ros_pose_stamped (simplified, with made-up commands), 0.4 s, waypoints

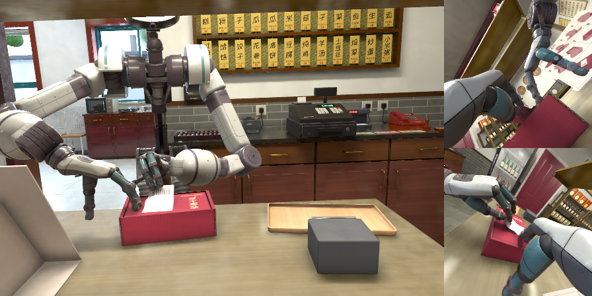R 767 -140 75, 9 24 -97, 33 91 25, 119, tips 21 -14 152, 30 130 154, 6 131 155. L 717 -25 109, 90 16 -41, -44 24 -87, 0, tips 21 -52 152, 30 -65 154, 6 -68 153. Base. Camera 1620 1 386, -96 18 -19, 19 98 -4
right_pose: {position: {x: 0.7672, y: -0.1399, z: 0.0752}, orientation: {x: 0.174, y: 0.976, z: 0.125, w: 0.024}}
right_gripper: {position: 0.1190}
right_thumb: {thumb_x: 0.0213, thumb_y: -0.0138, thumb_z: 0.1518}
right_index: {index_x: 0.0301, index_y: 0.1296, index_z: 0.1536}
right_middle: {middle_x: 0.0060, middle_y: 0.1305, middle_z: 0.1546}
left_pose: {position: {x: 0.7173, y: -0.0254, z: 0.1091}, orientation: {x: -0.552, y: 0.633, z: -0.277, w: 0.467}}
left_gripper: {position: 0.0000}
left_thumb: {thumb_x: 0.0209, thumb_y: -0.0518, thumb_z: 0.1524}
left_index: {index_x: 0.0300, index_y: -0.0654, index_z: 0.1538}
left_middle: {middle_x: 0.0062, middle_y: -0.0677, middle_z: 0.1534}
base: {forward: 0.0000, left: 0.0000, turn_left: 0.000}

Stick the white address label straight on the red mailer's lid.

right_pose: {position: {x: 0.7671, y: -0.1396, z: 0.0716}, orientation: {x: 0.175, y: 0.977, z: 0.124, w: 0.023}}
right_thumb: {thumb_x: 0.0214, thumb_y: -0.0139, thumb_z: 0.1518}
right_index: {index_x: 0.0301, index_y: 0.1299, index_z: 0.1531}
right_middle: {middle_x: 0.0059, middle_y: 0.1303, middle_z: 0.1548}
left_pose: {position: {x: 0.7297, y: -0.0261, z: 0.1295}, orientation: {x: -0.552, y: 0.633, z: -0.277, w: 0.467}}
left_thumb: {thumb_x: 0.0226, thumb_y: -0.0640, thumb_z: 0.1485}
left_index: {index_x: 0.0290, index_y: -0.0574, index_z: 0.1508}
left_middle: {middle_x: 0.0062, middle_y: -0.0637, middle_z: 0.1524}
base: {forward: -0.0001, left: -0.0002, turn_left: 0.000}
